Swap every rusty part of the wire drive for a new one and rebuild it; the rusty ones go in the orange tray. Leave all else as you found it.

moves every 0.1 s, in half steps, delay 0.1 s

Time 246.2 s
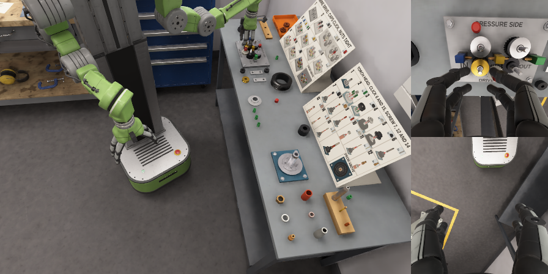C556 R444697369500600500583500556126t518426647i518574647m482574647r482426647e397656425 L562723559497600500512500401035t518526647i518475647m482477647r482523646e501669514

L495444467500522500500i500501500
L492464437500544500500t500498500
L491488412499564501500
Re500498500 L491506398499574501500e469528453
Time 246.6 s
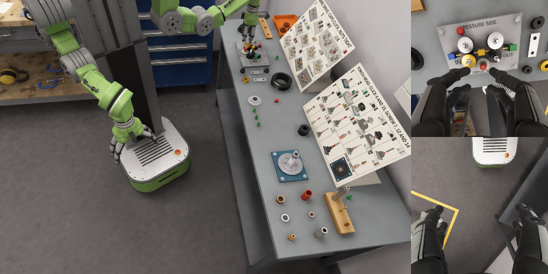C556 R444697369500600500583500556126t518426647i518574647m482574647r482426647e397656425 L561713550498600501490501401032t518524647i518476647m482476646r482524646e499666510

L492516392499578501500
L489520392499578501500
L489518392499578501500
L489518392499578501500
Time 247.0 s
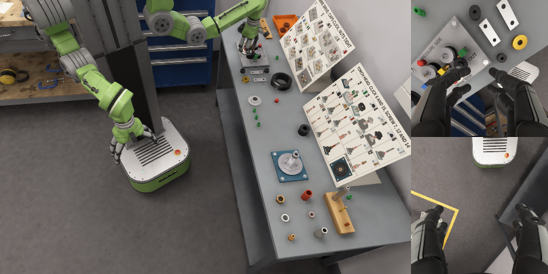C556 R444697369500600500583500556126t518426647i518574647m482574647r482426647e397656425 L560716527498600503439501421032t518524647i518476647m482476646r482524646e492671500

L490520396499576501500
L491524406499570501500
Re500498500 L494534433499550501500e481528485
L495544461497528500500
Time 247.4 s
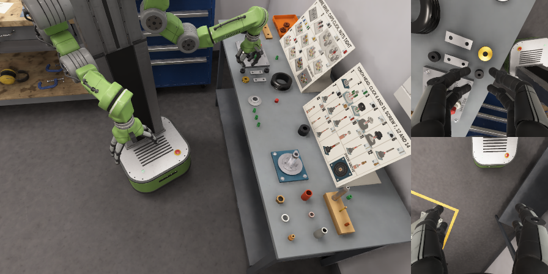C556 R444697368500600500583500556126t518426647i518574647m482574647r482426647e397656425 L558722505499600504406500465032t518524647i518476647m482476646r482524646e485677493

L498540486499512499500
L497528497
L497512500
L497504500
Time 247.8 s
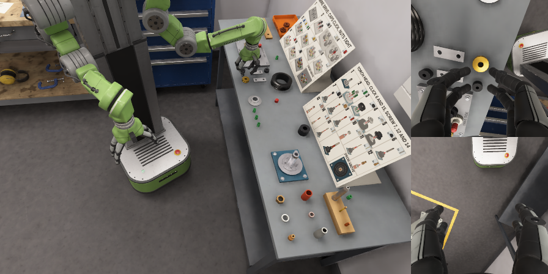C556 R444697369500600500583500556126t518426647i518574647m482574647r482426647e397655425 L558728503499600504405501470032t518524647i518476647m482476646r482524646e484680493

hold
hold
hold
L499508501499502501500
L497518500
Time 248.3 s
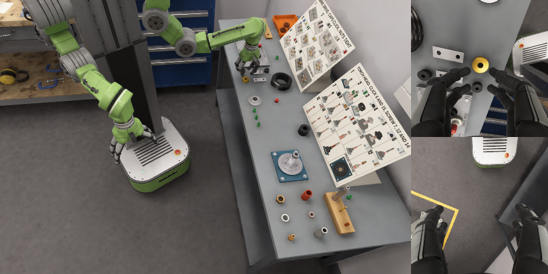C556 R444697369500600500583500556126t518426647i518574647m482574647r482426647e397655425 L559729503500600504405501470032t518524647i518476647m482476646r482524646e484680493

L497522500
L497520500
L499516501
L499512501
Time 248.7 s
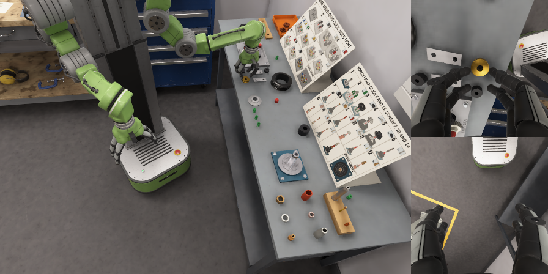C556 R444697369500600500583500556126t518426647i518574647m482574647r482426647e397655425 L558733503499600503404500471032t518524647i518476647m482476646r482524646e483681493

L497506500
hold
hold
Lt500497500i500503500m500502500r500498500
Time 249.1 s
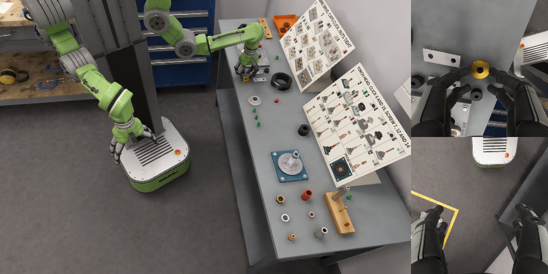C556 R444697369500600500583500556126t518426647i518574647m482574647r482426647e397655425 L558735503499600503404500471032t518524647i518476647m482476646r482524646e483682493

Lt500495500i500505500m500508500r500495500
L499500501t500495500i500505500m500510500
Lt500500499i500500499m500505500r500495500
Lt500501500i500499500m500504500r500495500
Lr500495500
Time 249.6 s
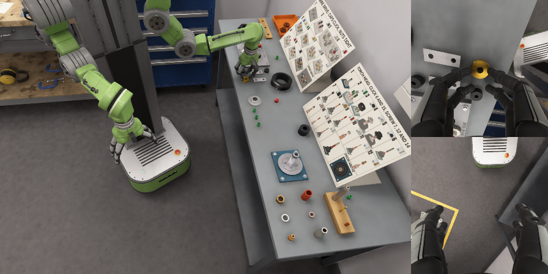C556 R444697369500600500583500556126t518426647i518574647m482574647r482426647e397655425 L558735503499600503404500471027t518521647i518478647m482484646r482519646e483682493

Lt500496499i500506498m500505498r500496498
Lt500493498i500510497m500508497r500494497
Lt500493498
Lt500494498i500509498m500506498r500495498
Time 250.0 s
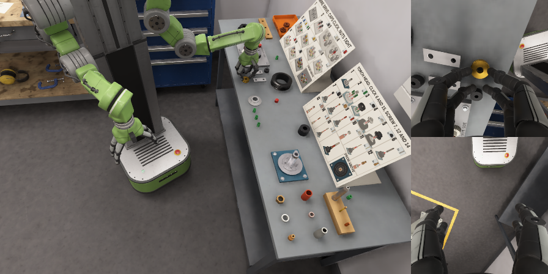C556 R444697369500600500583500556126t518426647i518574647m482574647r482426647e397655425 L558735503499600503404500471023t518520646i518480646m482488645r482513645e483682493

Lt500494499i500510498m500504499r500496499
Lt500493498i500511497m500504498r500496499
Lt500492497i500512496m500504498r500496498
Lt500491497i500513495m500505498r500495498
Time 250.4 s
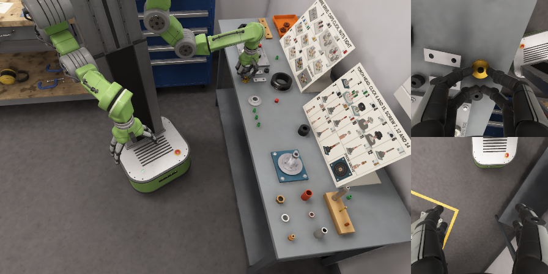C556 R444697369500600500583500556126t518426647i518574647m482574647r482426647e397655425 L558735503499600503404500471022t518519646i518481646m482494643r482508643e483682493

L499498501t500490497i500515495m500506498r500494498
L499492501t500489496i500516494m500507497r500493497
L499480501t500488495i500517493m500508496
L499466501t500487495i500518493m500509496r500491496
L499450501i500520492m500510495r500490496
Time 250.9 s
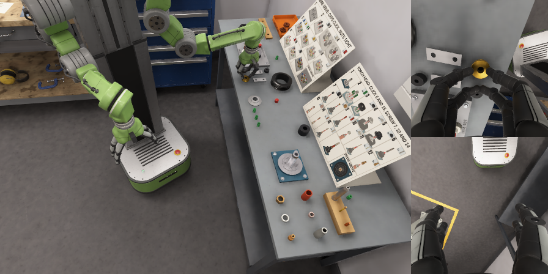C556 R444697369500600500583500556126t518426647i518574647m482574647r482426647e397655425 L559732503499600503404500471021t518519646i518481646m482495643r482507643e483681493

L498436504500496500500t500486494i500521491m500511494r500489495
L500436524500476500500t500485493i500522490m500512493r500488494
L505442544499454501500
L508458560499438501500
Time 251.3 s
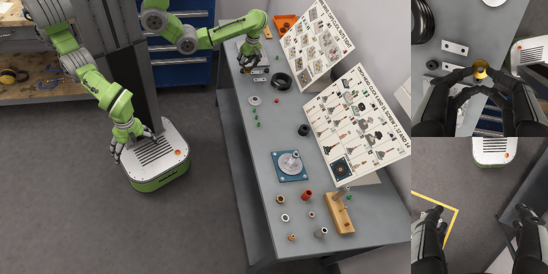C556 R444697368500600500583500556126t518426647i518574647m482574647r482426647e397655425 L559720506499600503408500460021t518519646i518481646m482496642r482507643e485677493

L510472569500430500500
L510482571500426500500e527484521
L509482570500426500500
L509482570500426500500
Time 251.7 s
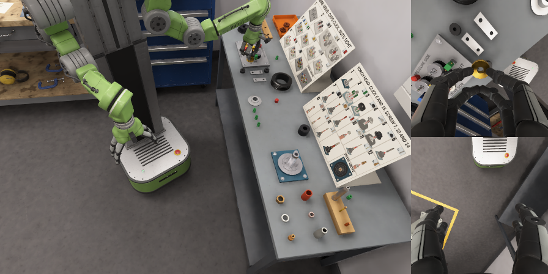C556 R444697369500600500583500556126t518426647i518574647m482574647r482426647e397656425 L561714521497600501440499420021t518519646i518481646m482496642r482507643e491671497

L509480570501426499500
L508482568503428500500
L508488566501432501500
L506506551501448501500
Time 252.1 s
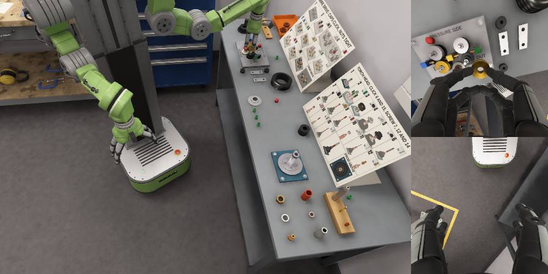C556 R444697369500600500583500556126t518426647i518574647m482574647r482426647e397656425 L563711535496600499490499401021t518519646i518481646m482496642r482507643e496665503

L502522533501466499500
L499526514501484499500e501518504
Re501502499 L497520503e499520499
L497510500501500499500
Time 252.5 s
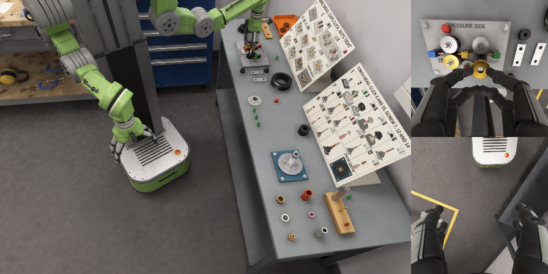C556 R444697369500600500583500556126t518426647i518574647m482574647r482426647e397656425 L564716541496600499512499401021t518519646i518481646m482496642r482507643e499665507

hold
hold
L497498500
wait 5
L497500500
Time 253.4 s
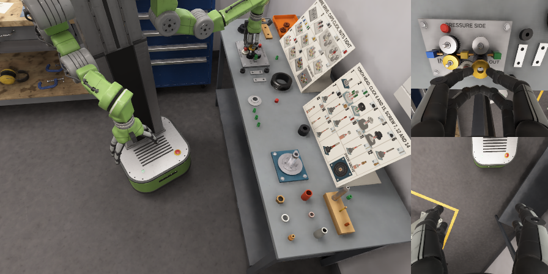C556 R444697369500600500583500556126t518426647i518574647m482574647r482426647e397656425 L564717541496600499512500401021t518519646i518481646m482496642r482507643e499667507

L497506500
L497508500501500499500
L497510500
L497510500
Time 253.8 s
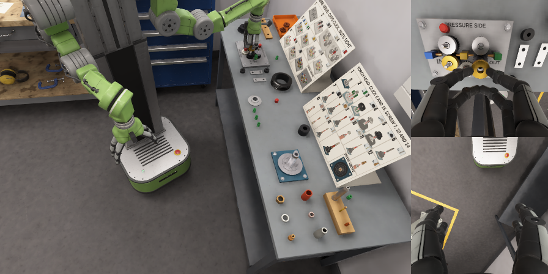C556 R444697369500600500583500556126t518426647i518574647m482574647r482426647e397656425 L564718541497600500512500401021t518519646i518481646m482496642r482507643e499667506

L499508501
L500508500
L497510500
L497508500
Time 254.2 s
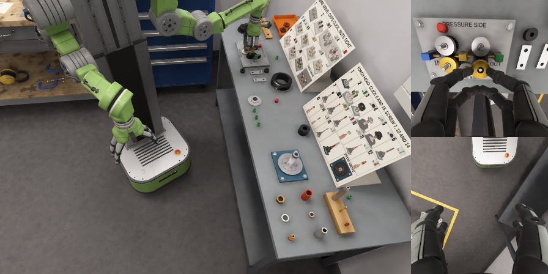C556 R444697369500600500583500556126t518426647i518574647m482574647r482426647e397656425 L564721541496600500512500401021t518519646i518481646m482496642r482507643e499668506

L497508500
L497508500
L497510500
L499510501
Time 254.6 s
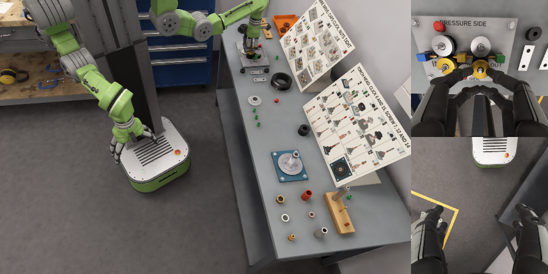C556 R444697369500600500583500556126t518426647i518574647m482574647r482426647e397656425 L564723541496600500512500401021t518519646i518481646m482496642r482507643e498669506

L497510500
L497508500
L497508500
L497506500
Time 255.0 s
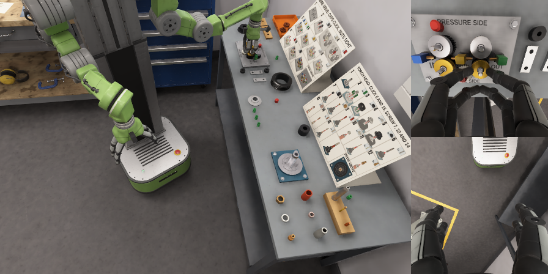C556 R444697369500600500583500556126t518426647i518574647m482574647r482426647e397656425 L564726541496600500512500401021t518519646i518481646m482496642r482507643e498670506

hold
L497502500
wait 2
L497504500t500486494i500521491m500509495r500490495
Lt500493498i500511496m500499500r500500499
Lt500501500i500500499m500486503r500512503
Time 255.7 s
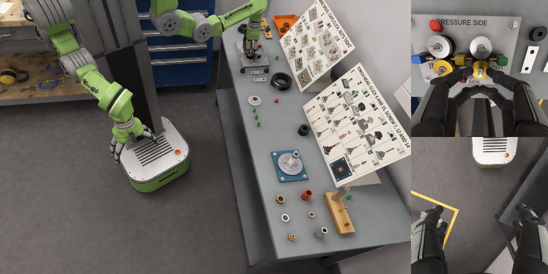C556 R444697369500600500583500556126t518426647i518574647m482574647r482426647e397656425 L564726541497600500512500401021t518519646i518482646m482496642r482507643e498671506

Lt500504501i500495501m500482504r500516504
Lt501505501
L497502500i500494501
L499490499t501506502
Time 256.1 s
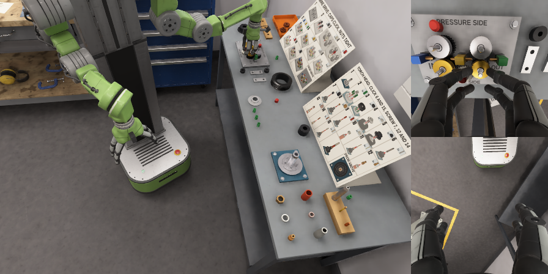C556 R444697369500600500583500556126t518426647i518574647m482574647r482426647e397656425 L564726541497600500512500401025t518519646i518479646m482481646r482520646e498671506

L499474499t500500501i500503500m500502500r500497500
L499452499t500497499i500505499m500504499r500496499
L499440496t500490497i500513497m500512497r500488497
L506448473t500497500i500503500m500503500r500498500
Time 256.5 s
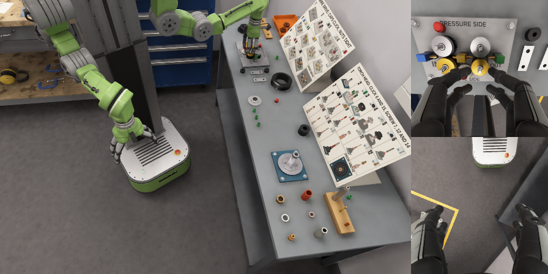C556 R444697369500600500583500556126t518426647i518574647m482574647r482426647e397656425 L565721541497600500512500401027t519521647i518478647m482479646r482520646e498669506

L516466446499500499500t500496499i500505499m500505499r500495499
L527494422t500491497i500512496m500512496r500488496
Re500498500 L532518410500500497500t500501501i500498501m500497501r500502501e506512473
L532532410r500505502e506518473
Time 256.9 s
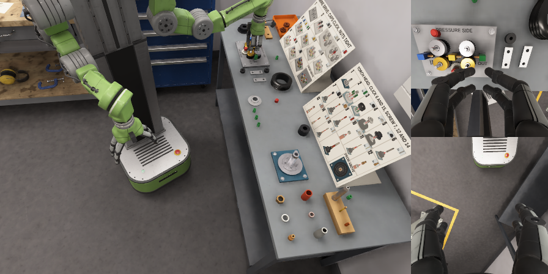C556 R444697369500600500583500556126t518426647i518574647m482574647r482426647e397656425 L568714531498600500512500401012t519515645i518487645m482487644r482513645e499665503

L528534421499500496500e506516476
Re500500500 L519542446e502518485
L507544472
L500536492
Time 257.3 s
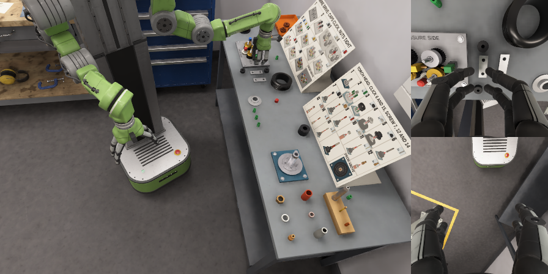C556 R444697368500600500583500556126t518426647i518574647m482574647r482426647e397656425 L575722514499600500512500401019t519518647i518483646m482482646r482517646e500669498

L499524499
L499512501
hold
hold
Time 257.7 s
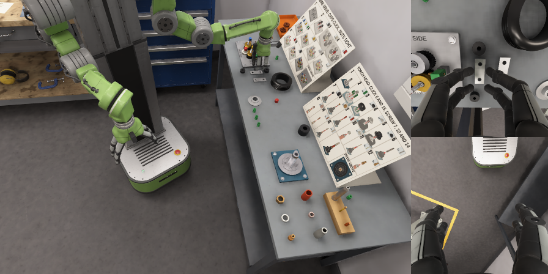C556 R444697369500600500583500556126t518426647i518574647m482574647r482426647e397656425 L575728513499600500512500401020t519518647i518482647m482482646r482517646e500671498

hold
L496510501
L494522500501500499500
L494528500
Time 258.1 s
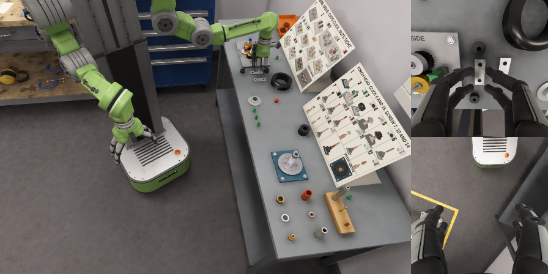C556 R444697369500600500583500556126t518426647i518574647m482574647r482426647e397656425 L575730513500600500512500401020t519518647i518482647m482482646r482517646e500671498

L497526500
L499520501
L499514501
hold
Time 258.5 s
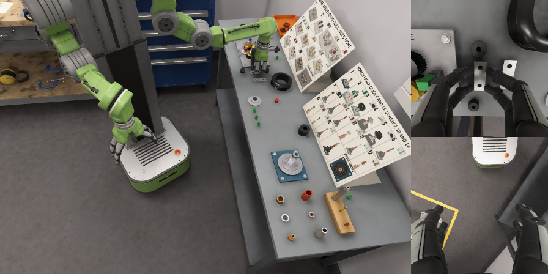C556 R444697369500600500583500556126t518426647i518574647m482574647r482426647e397656425 L575736513500600500512500401020t519518647i518482647m482482646r482517646e499673497

L497500500
Lt500499500i500503500m500502500
Li500505500m500504500
hold
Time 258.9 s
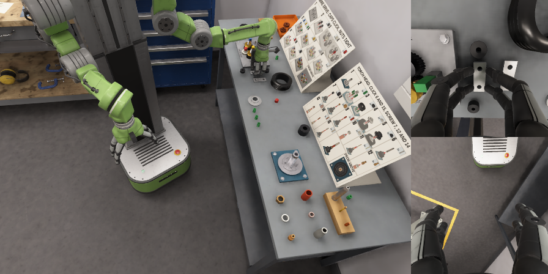C556 R444697369500600500583500556126t518426647i518574647m482574647r482426647e397656425 L575736513500600501512501401018t519518647i518484647m482483646r482518646e499673497

Li500500499m500504500
Li500499500m500501500
Lt500494498i500508497m500506498r500492498
Lt500493497i500510497m500507497r500491497
Lm500508497
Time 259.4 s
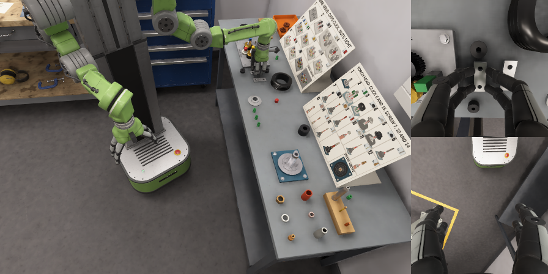C556 R444697369500600500583500556126t518426647i518574647m482574647r482426647e397656425 L575736513500600501512501401016t519517647i518485646m482485646r482517646e499673497

Lt500496498i500508497m500507497r500492497
Lt500496499i500509497m500508497r500491497
Lt500495498i500510496m500509496r500490496
Lt500494498i500512496m500511496r500488496
L496494501t500493497i500513495m500512495r500487495
L496484501t500492497i500514494m500513494r500486494
L499464501t500491496i500515493m500514493r500484493
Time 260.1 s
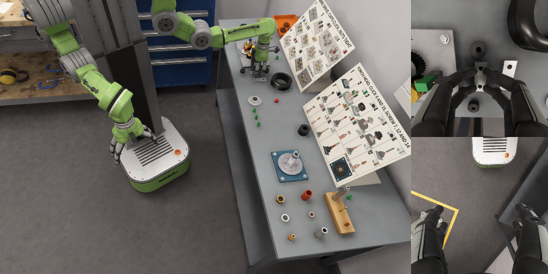C556 R444697369500600500583500556126t518426647i518574647m482574647r482426647e397656425 L575736513500600500512500401009t519513645i518488646m482488646r482515646e499673497

L499448501t500490496i500517493m500516493r500483493
L497434505t500489495i500518491m500517492r500482492
L496428517
L495430545
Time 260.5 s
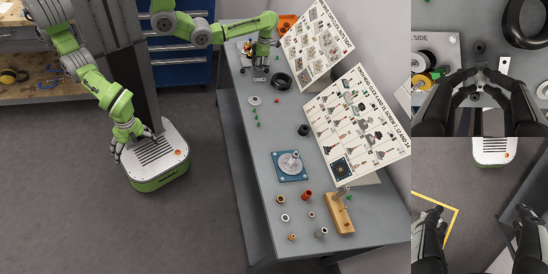C556 R444697369500600500583500556126t518426647i518574647m482574647r482426647e397656425 L575726513501600501512501401008t519513645i518489646m482488646r482515646e499670497

L493438573
L492446593e519478534
L489456601500498500500e519482536
L489470607e520486544
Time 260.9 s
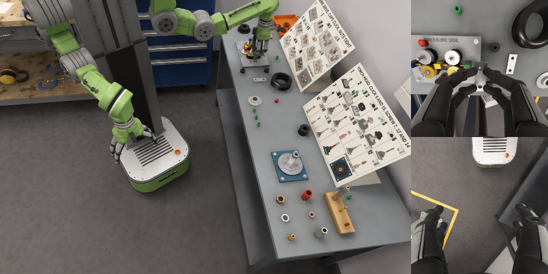C556 R444697369500600500583500556126t518426647i518574647m482574647r482426647e397656425 L574713527501600500512500401008t519513645i518489646m482488646r482515646e502665502

Re500500500 L490484609e523490547
L490498603
L491510594
L492526569
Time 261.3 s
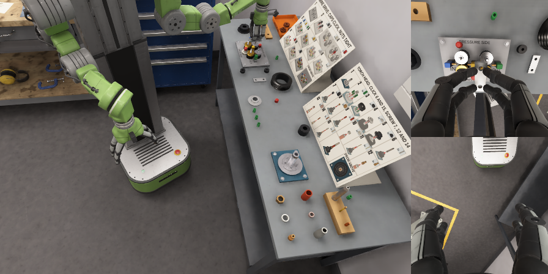C556 R444697369500600500583500556126t518426647i518574647m482574647r482426647e397656425 L572710552500600500513500401008t519513645i518489646m482488646r482515646e507662514

L495536542
L496534517
L498524504
L499512499
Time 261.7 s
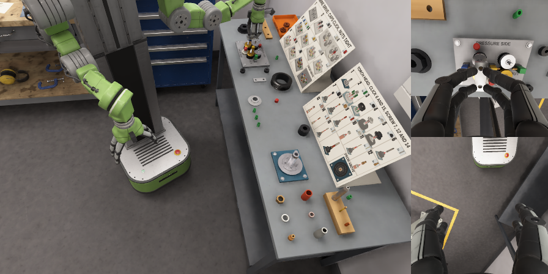C556 R444697369500600500583500556126t518426647i518574647m482574647r482426647e397656425 L571716560500600500513500401008t519513645i518489646m482488646r482515646e508664517

L499504499
hold
hold
hold
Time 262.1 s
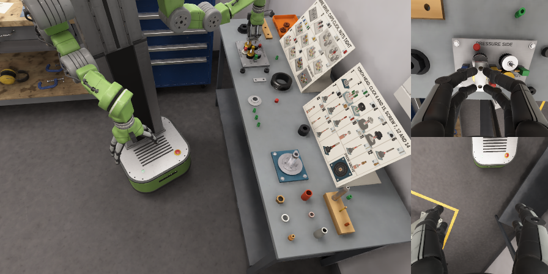C556 R444697369500600500583500556126t518426647i518574647m482574647r482426647e397656425 L571718560500600500513500401008t519513645i518489646m482488646r482515646e507664517

L497500500
L499504501
L500508503499500501500
L500510503
L499510501
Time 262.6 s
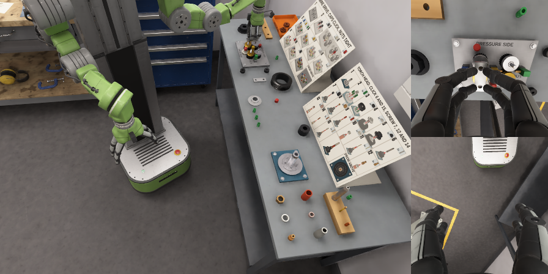C556 R444697369500600500583500556126t518426647i518574647m482574647r482426647e397656425 L571719560500600500513500401008t519513645i518489646m482488646r482515646e508665517

L497510500
L497508500
L497510500
L497508500
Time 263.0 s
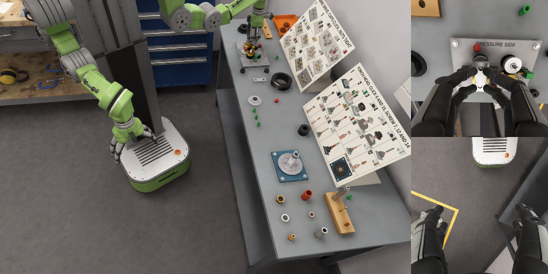C556 R444697369500600500583500556126t518426647i518574647m482574647r482426647e397656425 L571721560500600500513500401008t519513645i518489646m482488646r482515646e508665517

L497510500
L497510500
L497510500
L497506500
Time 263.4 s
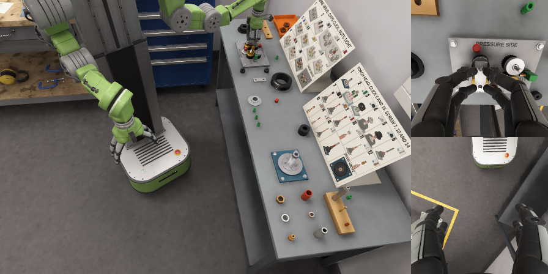C556 R444697369500600500583500556126t518426647i518574647m482574647r482426647e397656425 L571724560500600500513500401008t519513645i518489646m482488646r482515646e508666517

hold
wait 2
L497504500t500491496i500516493m500515493r500483493
L497506500t500496499i500507497m500507497r500491497
Lt500503501i500497500m500497500r500499500
